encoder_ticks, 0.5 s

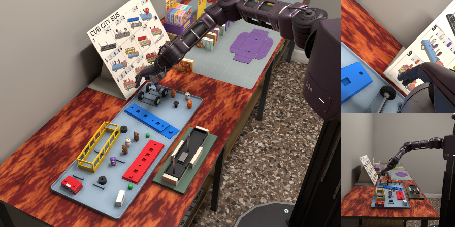R joints 71 72 -104 86 40 -46 87, 483 -473 71, 0 0 -100, 75 -67 0, 81, tips 13 -11 103, 20 89 104, 5 89 106, -9 34 55, -18 33 50. Torso joints 706. Base. Camera 717 696 987, -20 -73 -66, -97 26 0
2856,2868,867,3024,2507,1529,3034,81,13,-11,103,20,89,104,5,89,106,-9,34,55,-18,33,50,706,0,0,2048

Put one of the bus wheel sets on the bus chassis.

2786,2822,868,2959,2449,1575,3104,81,13,-10,103,19,88,104,5,89,105,-9,34,56,-17,33,49,706,0,0,2048
